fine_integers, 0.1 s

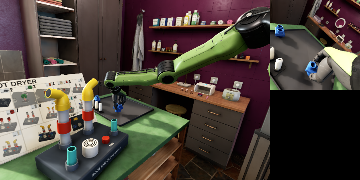R 383 -648 55, 0 0 -100, -75 -66 0, 31, tips 15 23 124, 24 70 125, 6 69 125, -10 41 60. Base. Camera 647 155 431, -40 -87 -30, -91 40 7
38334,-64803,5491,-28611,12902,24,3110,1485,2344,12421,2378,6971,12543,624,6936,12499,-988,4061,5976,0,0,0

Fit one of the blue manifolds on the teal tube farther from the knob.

39341,-64883,9464,-28379,13398,26,1614,1805,5502,11314,2164,5214,12024,599,5373,11897,-989,4062,5819,2,0,1
